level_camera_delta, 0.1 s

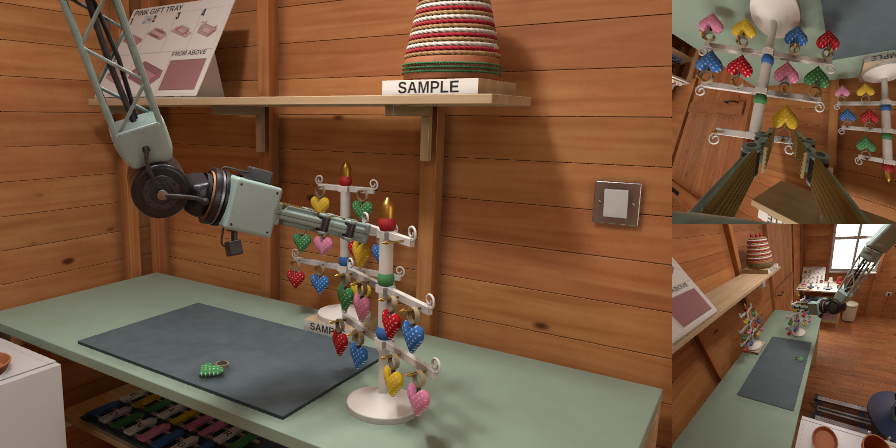R 26 194 1060, 86 27 42, -44 0 90, 36. Base. Camera 510, 0 17 99, 100 -1 0

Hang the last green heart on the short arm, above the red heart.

R488499494 B500500500
